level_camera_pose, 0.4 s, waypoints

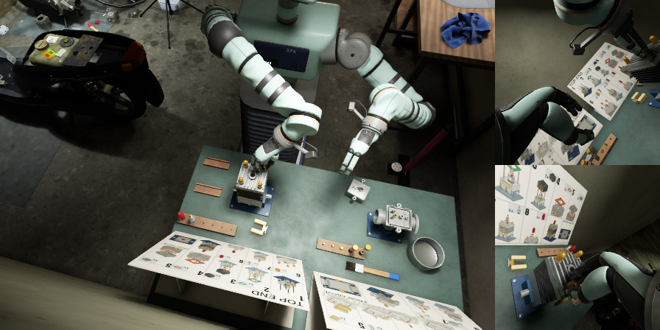R 42 765 394, 0 100 1, -96 0 -28, 7, tips 14 29 104, 20 48 105, 5 50 106. L 265 728 372, -23 90 -37, 46 43 78, 37, tips 12 -14 105, 17 -64 105, 4 -64 106. Base. Camera 969, -1 89 46, 100 1 0
R510691349500600501404500472007t500500500i500500500m500500500 L566682343477590463546543578037t500500500i500500500m500500500 B500500500

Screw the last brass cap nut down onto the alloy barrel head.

R510691349500600501403500477021t500493500i499508500m500507499 L566682343478590463546543578038t500501500i500501500m500501500 B500499500
